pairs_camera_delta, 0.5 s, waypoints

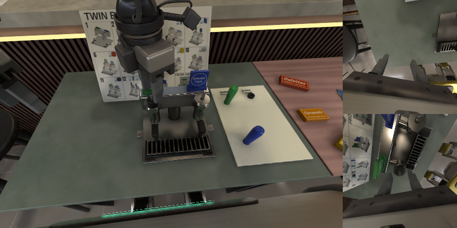R -45 -54 315, 1 57 82, 59 66 -47, 40. L -302 -22 281, 0 57 82, 97 20 -14, 59. Base. Head -6 55. Camera 427, 0 -57 -82

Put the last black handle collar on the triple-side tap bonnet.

R: position x=+87 y=-52 z=-9 rotation rx=+0.2 ry=-8.3 rz=-11.5 | L: position x=+0 y=+0 z=+0 | base forward=+0 left=+0 turn_left=+0.0 | head pan=-0.2 tilt=-0.1
